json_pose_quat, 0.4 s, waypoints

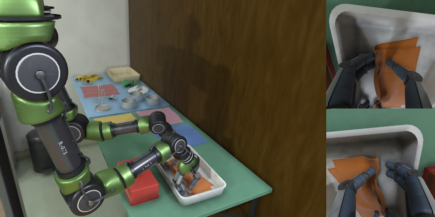R 550 -109 824, -2 0 -100, -100 0 2, 22, tips 0 -21 146, 12 19 147, -12 19 147. L 560 66 823, -1 0 -100, 100 0 -1, 21, tips 0 20 146, 12 -18 146, -12 -18 147. Base. Camera 129 -800 1523, 37 84 -40, 92 -40 3
{"right": {"position": [0.550, -0.109, 0.824], "rotation": [0.007, 0.707, -0.707, -0.004], "gripper": 0.022, "thumb": [0.000, -0.021, 0.146], "index": [0.012, 0.019, 0.147], "middle": [-0.012, 0.019, 0.147]}, "left": {"position": [0.560, 0.066, 0.823], "rotation": [0.005, -0.706, -0.708, 0.005], "gripper": 0.021, "thumb": [0.000, 0.020, 0.146], "index": [0.012, -0.018, 0.146], "middle": [-0.012, -0.018, 0.147]}, "base": [0.000, 0.000, 0.000]}

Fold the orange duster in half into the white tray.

{"right": {"position": [0.541, -0.109, 0.840], "thumb": [0.000, -0.020, 0.146], "middle": [-0.012, 0.018, 0.146]}, "left": {"position": [0.542, 0.065, 0.839], "index": [0.012, -0.019, 0.147], "middle": [-0.012, -0.018, 0.146]}}
